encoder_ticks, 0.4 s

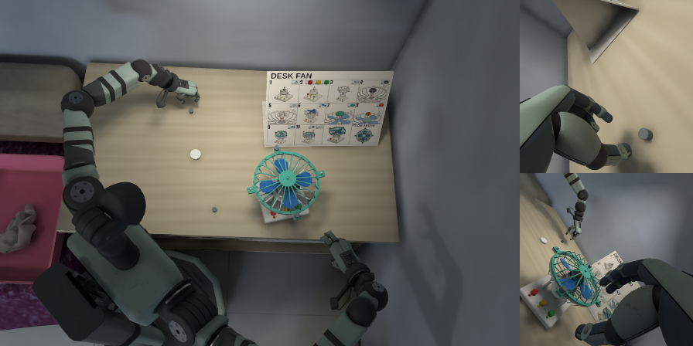R joints 152 75 41 91 48 -58 -115, 458 -328 310, 14 36 -92, 33 86 39, 52, tips 13 7 105, 20 72 105, 6 72 105, -8 34 55. L joints 85 64 85 73 46 -15 -110, 562 395 65, 0 1 -100, -84 55 0, 20, tips 12 -16 104, 13 -62 105, 5 -36 62, -8 -34 56. Torso joints 703. Base. Camera 80 -349 1580, 29 23 -93, 72 -70 5
3778,2902,2510,3089,2591,1387,742,52,13,7,105,20,72,105,6,72,105,-8,34,55,3015,2780,3015,2875,2566,1879,799,20,12,-16,104,13,-62,105,5,-36,62,-8,-34,56,703,0,0,2048

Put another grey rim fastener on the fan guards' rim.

3778,2902,2510,3089,2591,1387,742,52,13,7,105,20,72,106,6,72,105,-8,34,55,2958,2782,3001,2896,2488,1902,815,20,13,-17,104,13,-61,105,5,-36,62,-8,-34,56,703,0,0,2048
